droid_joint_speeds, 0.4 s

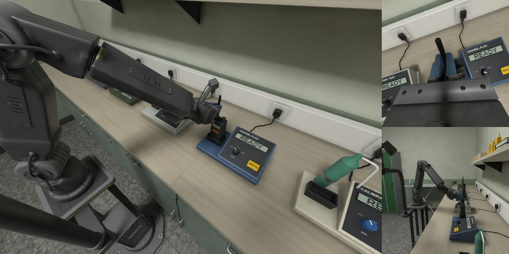R joints 39 20 108 118 28 -131, 477 -254 206, 91 -19 -37, -21 -98 0, 8. Camera 84 -449 530, 56 45 -70, 63 -78 0

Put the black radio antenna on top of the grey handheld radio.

[0.00, 0.00, 0.02, 0.04, 0.01, -0.05, 0.74]
